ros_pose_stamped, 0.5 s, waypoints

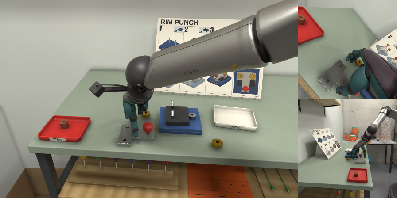R 577 470 41, 0 0 -100, 89 45 0, 79, tips 15 -1 124, 23 94 126, 6 94 125, -10 40 66, -21 39 59. Camera 57 288 444, 84 21 -50, 24 -97 -1
pose: {position: {x: 0.5767, y: 0.4697, z: 0.0411}, orientation: {x: 0.523, y: 0.852, z: -0.001, w: 0.000}}
gripper: {position: 0.0795}
thumb: {thumb_x: 0.0149, thumb_y: -0.0007, thumb_z: 0.1243}
index: {index_x: 0.0233, index_y: 0.0936, index_z: 0.1256}
middle: {middle_x: 0.0063, middle_y: 0.0940, middle_z: 0.1253}
ring: {ring_x: -0.0097, ring_y: 0.0403, ring_z: 0.0659}
little: {little_x: -0.0213, little_y: 0.0393, little_z: 0.0593}

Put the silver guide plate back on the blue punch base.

pose: {position: {x: 0.5766, y: 0.4702, z: 0.0128}, orientation: {x: 0.527, y: 0.850, z: 0.000, w: 0.000}}
gripper: {position: 0.0786}
thumb: {thumb_x: 0.0149, thumb_y: 0.0001, thumb_z: 0.1242}
index: {index_x: 0.0234, index_y: 0.0937, index_z: 0.1256}
middle: {middle_x: 0.0065, middle_y: 0.0934, middle_z: 0.1253}
ring: {ring_x: -0.0098, ring_y: 0.0403, ring_z: 0.0660}
little: {little_x: -0.0211, little_y: 0.0393, little_z: 0.0594}
